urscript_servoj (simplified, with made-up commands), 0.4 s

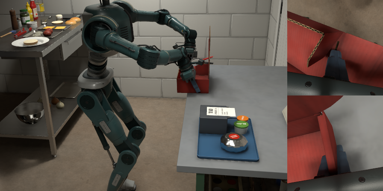R joints 79 37 -99 105 -129 71 -101, 512 -132 21, 45 -1 -90, -2 -100 0, 9. L joints 76 46 -91 100 -84 61 -129, 455 122 29, -2 -43 -90, -5 90 -43, 0. Torso joints 413. Base. Camera 532 -1845 757, -16 90 -41, 99 16 -4
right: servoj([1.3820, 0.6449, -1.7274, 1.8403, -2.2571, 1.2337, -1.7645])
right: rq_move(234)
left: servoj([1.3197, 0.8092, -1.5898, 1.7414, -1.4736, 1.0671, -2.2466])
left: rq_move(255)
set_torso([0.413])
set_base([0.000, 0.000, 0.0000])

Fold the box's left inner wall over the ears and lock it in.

right: servoj([1.3717, 0.6427, -1.7347, 1.8371, -2.2841, 1.2264, -1.7482])
right: rq_move(255)
left: servoj([1.1648, 1.1982, -1.4955, 1.8496, -1.2954, 0.8557, -2.4355])
set_base([0.000, 0.000, -0.0001])
